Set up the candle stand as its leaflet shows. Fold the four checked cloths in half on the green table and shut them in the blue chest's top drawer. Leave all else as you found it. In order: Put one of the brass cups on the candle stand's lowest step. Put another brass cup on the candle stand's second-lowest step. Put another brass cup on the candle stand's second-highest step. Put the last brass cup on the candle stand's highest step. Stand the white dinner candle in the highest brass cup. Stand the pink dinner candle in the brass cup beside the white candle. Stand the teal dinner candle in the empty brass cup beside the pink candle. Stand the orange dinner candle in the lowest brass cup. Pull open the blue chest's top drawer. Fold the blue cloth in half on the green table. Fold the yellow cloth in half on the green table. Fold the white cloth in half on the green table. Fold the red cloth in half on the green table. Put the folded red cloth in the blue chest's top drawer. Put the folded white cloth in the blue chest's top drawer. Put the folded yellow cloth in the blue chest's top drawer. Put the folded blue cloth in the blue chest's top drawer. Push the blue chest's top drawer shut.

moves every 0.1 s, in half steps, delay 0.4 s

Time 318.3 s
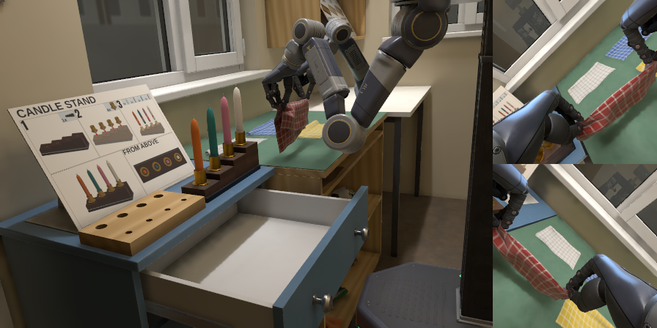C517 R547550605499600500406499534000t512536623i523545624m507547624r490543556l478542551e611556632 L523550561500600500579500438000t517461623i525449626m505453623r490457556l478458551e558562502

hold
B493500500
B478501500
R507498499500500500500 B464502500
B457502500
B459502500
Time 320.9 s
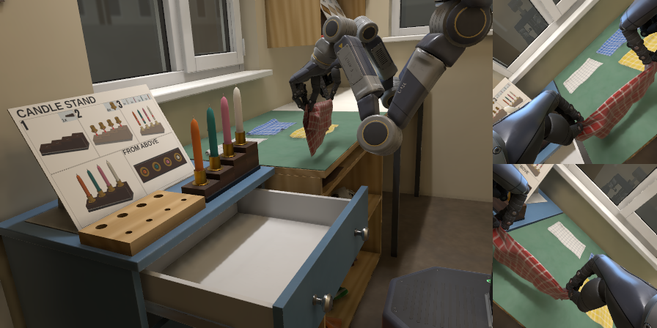C517 R565551594499600500406499535000t512536623i523545624m507547624r490543556l478542551e630556622 L541551551500600500579500438000t517461623i525449626m505453623r490457556l478458551e577562492

R481528513 L479528508
R476524516 L473524512
R475522517 L470520513
R475520517 L470520513
R475520517 L472520514
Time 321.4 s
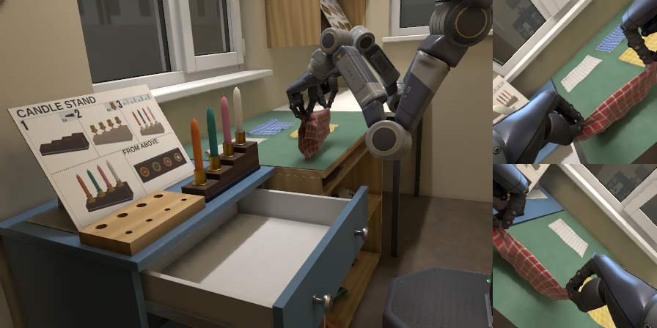C517 R564558595499600500406499535000t512536623i523545624m507547624r490543556l478542551e635560620 L539558552500600500579500438000t517461623i525449626m505453623r490457556l478458551e582565490

R475522517 L473520512
R475522517 L473522512
R475524517 L473522512
R475524517 L473522512
R477522518 L473522512
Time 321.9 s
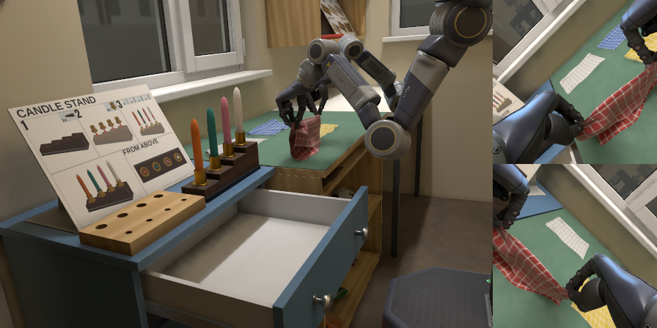C517 R556564599499600500406500534000t512536623i523545624m507547624r490543556l478542551e635560620 L532564556500600500579500438000t517461623i525449626m505453623r490457556l478458551e582565491

R477522518e499494508 L473524512
R475524517 L473524512
R475524517 L473522512
R476524516 L474522510
R478524516 L474524510
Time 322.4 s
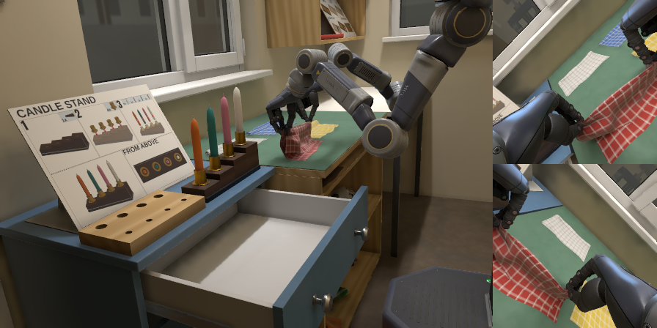C517 R548570604499600500406500534000t512536623i523545624m507547624r490543556l478542551e635560620 L524570560500600500579500438000t517461623i525449626m505453623r490457556l478458551e581564492

R477524518 L473524512
R475522517 L473522512
R475522517 L473522512
R477524518 L473522512
R477524518 L473522512
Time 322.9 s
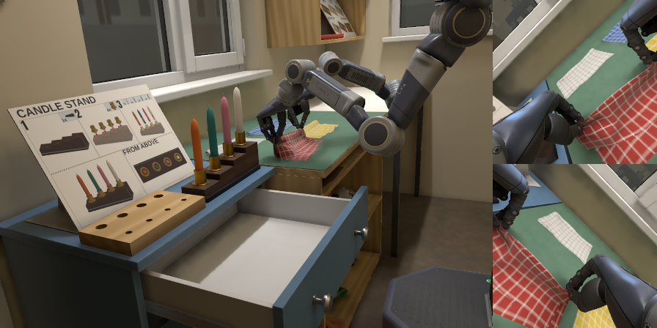C517 R541577608499600500406500535000t512536623i523545624m507547624r490543556l478542551e634559621 L516577564500600500579500438000t517461623i525449626m505453623r490457556l478458551e579563494

R475522517 L473522512
R476520516 L474520510
R478518515 L474516508
R483514514 L479512508
R491510511 L487510505
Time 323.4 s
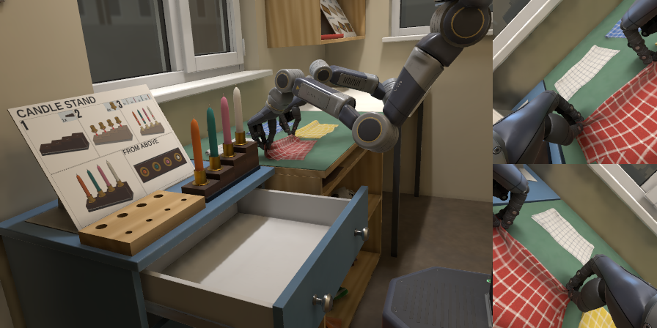C517 R534582612499600500406500535000t512536623i523545624m507547624r490543556l478542551e631557621 L510582568500600500579500438000t517461623i525449626m505453623r490457556l478458551e576561496

R495506507 L493506501
L496502498
hold
hold
Rt506527488i496489494m498489493 Lt501474488i494516493m500508495
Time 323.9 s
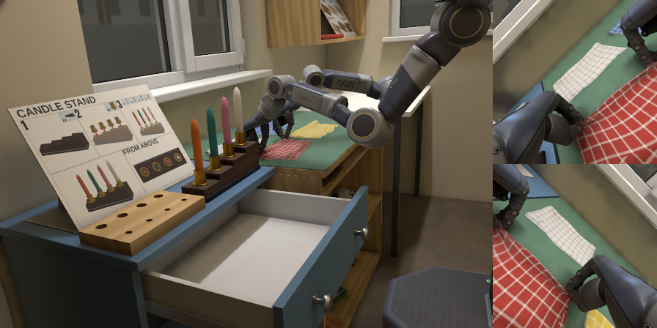C517 R528586615499600500406499535000t512536623i523545624m507547624r490543556l478542551e628555621 L504587571500600500579500439000t517461623i525449626m505453623r490457556l478458551e573559498

Rt504512495i501506501m499502498r500499502l501499503 Lt500490495i498502498m501495499r500501503l501501502
Rt503491501i503521502m500518501r500498506 L500498496t498512500i500485500m501482501r500501504l501502505
Rt502479502i501531502m501528502r500498509l501498507 Lt498523501i499476500m501471502r500502508e493496495
Rt500475502i500521500m500524501r500498507l500499504 Lt498526502i499476500m501476502r500500505l500501503
R503498499t500486501i498512499r500499504 Lt499514501m501486501r500500504l500500502
Rt500496500l500500502 Ll500500502
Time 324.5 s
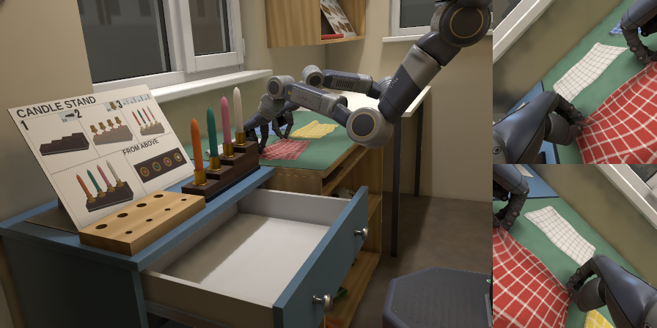C517 R528586615499600500406499535000t514539622i524551625m506551624r490542557l479541552e628555621 L503587571500600500579500439000t517460623i526448626m504450623r490458558l479459552e573558499

Lr500500502
L502500501r500501501l500500502
Lr500501501
hold
L503498499
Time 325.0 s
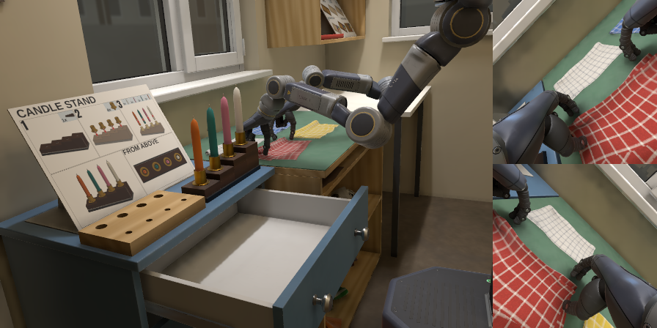C517 R528587616499600500406499535047t515515625i524577626m506578625r490540566l479539558e628555621 L503586571500600500579501439047t515484624i524423625m506422625r490459564l479461557e572558498

hold
R500496500 L503496499
R503494499 L503494499
R503488497 L503488499
R505484498 L505484498
R509480495501500503500 L509482495503500503500
R514484493503500508500 L514484493504500506500
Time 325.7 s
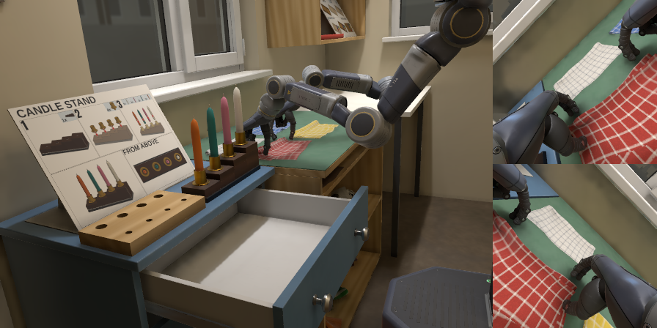C517 R528586616499600500406499535047t515516625i523578626m506578625r490540566l479539559e628555621 L503586571500600500579500439047t515484624i524422625m506422625r490460566l478461559e572558498

R517492490504500511500 L519492491505500509500
R518498488504500511500e527516499 L519496491509500510500
R516500488505500513500 L518500493509500510500
R516500488505500513500 L517500490509500510500
R518500488504500511500 L519500491509500510500
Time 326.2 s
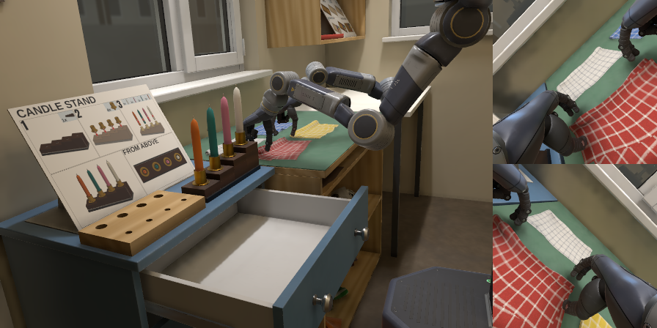C517 R530582614495600502406495534047t515516625i523578626m506578625r490540566l479539559e629556621 L505583570496600502579504439047t515484624i524422625m506422625r490460566l478461559e574559497

R517498490504500511500 L518498493507500510500
R513498490502500510500 L515498496506500507500
R508500492502500505500 L511498496504500506500
R505500498501500503500
hold
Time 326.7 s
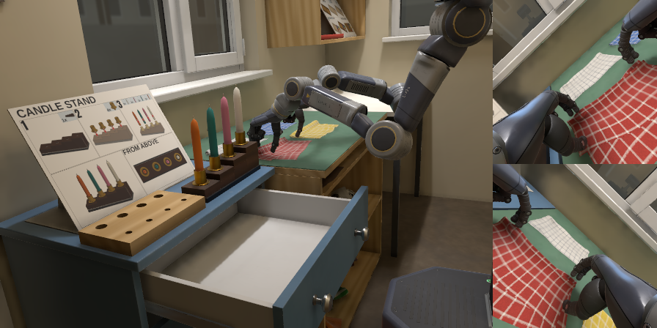C517 R534582612484599506408483534047t515516625i523578626m506578625r490540566l479539559e638562619 L510583568487599511578517440047t515484624i524422625m506422625r490460566l478461559e583566492

hold
hold
R499500497t500494500i500506500m500506500 L499500502t500507500i500493500m500494500
R497500497502500501500t500486500i500514500m500514500 L494500504502500501500t500515500i500485500m500485500
R495500498501500503500t500485500i500515500m500515500 L489498504t500515500i500485500m500485500
R493498495501500503500 L489498506501500503500m500491500
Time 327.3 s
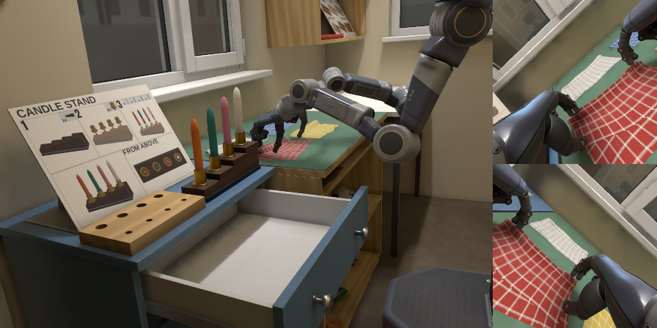C517 R535582611480598507408479534047t515516625i523578626m506578625r490540566l479539559e641564617 L511582568483598513577521440047t515484624i524422625m506422625r490460566l478461559e587568491

R493498495501500503500 L488500508503500503500
R493500495502500505500 L485500509503500503500
R493500495 L486500507503500503500
R492500494501500503500 L488498508
R493498495501500503500 L490498507501500503500
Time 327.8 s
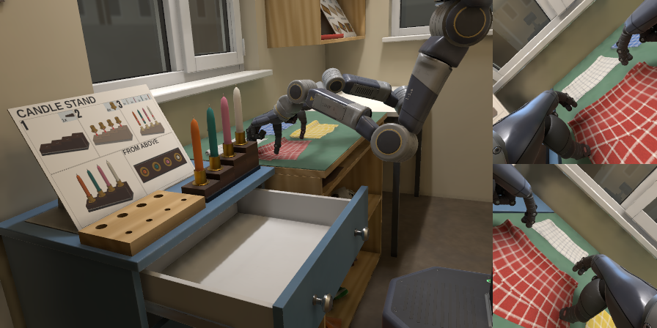C517 R534583610479598507408478534076t515502625i523592626m506593625r490540566l479539559e640564617 L509582569483598513577522440077t515499625i524407626m506407625r490460566l478461559e586567492

R497500497 L494500504501500503500
L497500501
L500498500
hold
hold
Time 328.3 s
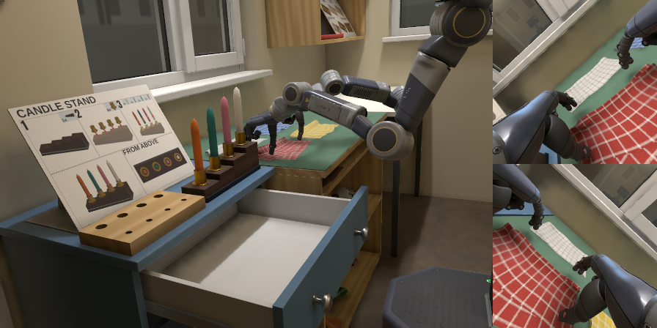C517 R531583609476597509409475533080t515499625i523594626m506594625r490540566l479539559e640564616 L505583571480597515576525440080t515501624i524406626m506406625r490460566l478461559e584566493

R502500501 L503502499
R500504500 L503506499
R500508500 L502508501
R500508500 L500506500
R500508500 L500506500
R503506499 L502506501
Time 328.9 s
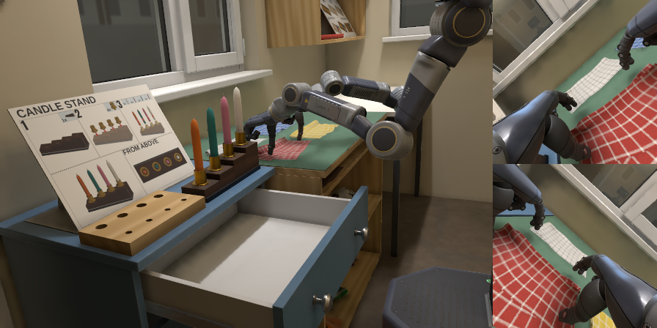C517 R531583608476597509409474533080t515499625i523594626m506594625r490540566l479539559e640564616 L504583572480597516576526441080t515501624i524406626m506406625r490460566l478461559e584566493

hold
hold
Lt501500500
Rt501499500
hold
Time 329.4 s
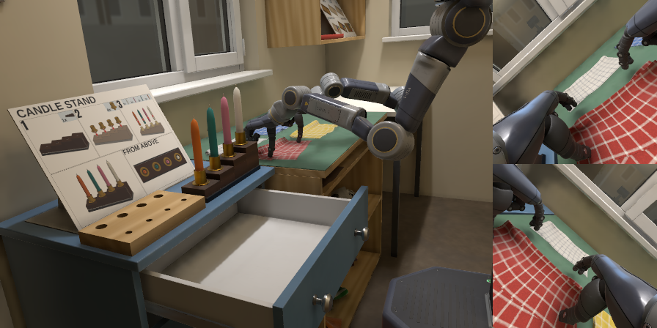C517 R530585609476597509409474533080t515500625i523594626m506594625r490540566l479539559e640564616 L504585572479597516576526441080t515501624i524406626m506406625r490460566l478461559e584566493

L504500500
R504502500t501498499 L507500499
R506502501 L514500497t502500500
R508502501 L519500495t502501500
R510502502 L520500494
R510502502t500497500 L522500494
R510502502 L521500496t501502500
R510502502t499496500 L521500496t501503500
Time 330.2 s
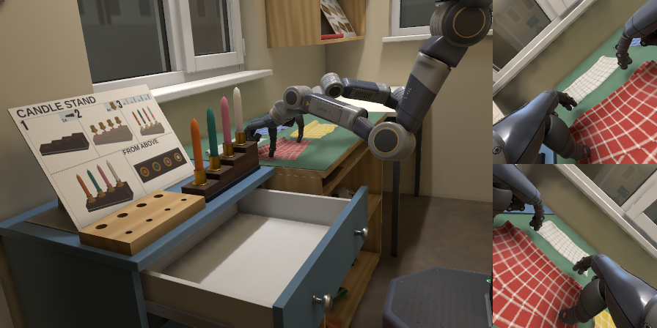C517 R531585609476597509409475533079t515501624i523594626m506594625r490540566l479539559e640565616 L505585572480597516576526440079t514500624i524406626m506406625r490460566l478461559e585567493

R510502502 L521500496
R510502502t498496500 L522500494
R510502502 L522500494t500503499
R512504503 L519502495
R512504503t498497499 L519500495
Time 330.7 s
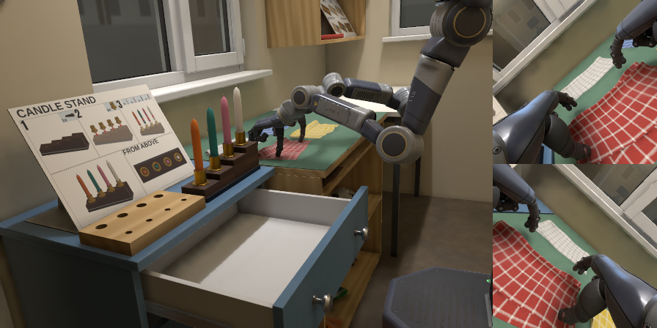C517 R533585609476597509409474533079t517500624i523594626m506594625r490540566l479539559e642566615 L511585570480597516576526441079t516500625i524406626m506406625r490460566l478461559e590569492

R510504502t497497499 L521500496
R510504502 L521500496
R510504502 L519500495
R508504501 L517500496
R506504501 L510500498
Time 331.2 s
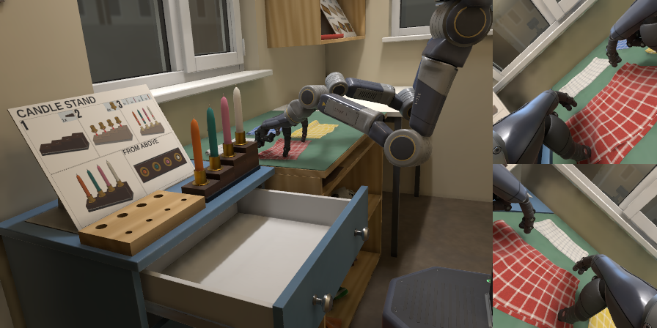C517 R535585610476597508409474534080t516499625i523594626m506594625r490540566l479539559e644566615 L516585569480597516576526441080t515501624i524406626m506406625r490460566l478461559e595571491

Lt500501500
L503500499
hold
hold
R504498502t499502500i500497500m500496500 L502496501t500495501i500504500m500504500
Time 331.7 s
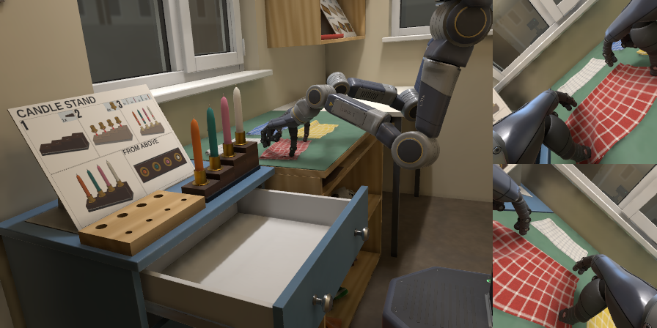C517 R536585610476597508409475534080t515500624i523594626m506594625r490540566l479539559e645567614 L521585568480597516576526441081t515501624i524406626m506406625r490460566l478461559e598572490

R504492502t500511500i500489500m500488500 L502490501t500487500i500511500m500512500
R502480501i500489500m500488500 L500478500i500511500m500512500
R500472500t500511500i500489500m500488500e489490515 L498472499t500490500i500511500m500512500
R495474502499498497500t500510500i500490500 L492474499497498497500m500503500
R488480508497498492500t500508500i500495500m500495500 L485478500494498493500t500493499m500503499r500500499e451482502
R483488510495496487500t500503500i500496500m500496500 L479486502491498490500t500499500i500503500m500504500r499500500
R480494511496496485500t500498500i500499500m501500500 L475494502490496487500t500497500i500504500m500505500
